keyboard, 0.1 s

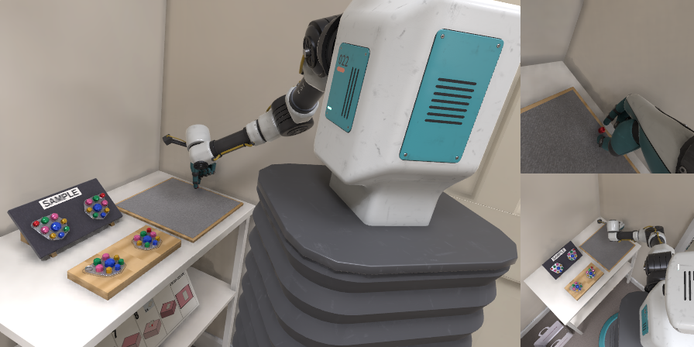R -139 560 1193, 0 100 0, 11 0 99, 11, tips 15 28 125, 15 64 126, 7 44 74, -10 40 66, -22 39 59. Base. Camera 591, 6 38 92, 99 -15 0

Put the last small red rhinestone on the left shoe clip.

> f1
